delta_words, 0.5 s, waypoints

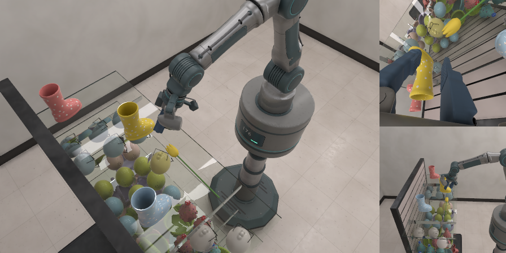R -100 777 580, -37 92 -10, -19 -18 -97, 46. Camera 1068, 0 80 60, 100 0 0

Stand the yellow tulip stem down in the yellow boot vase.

R right 29 down 31 near 38 tipnear 4 cw 29 tipright 19
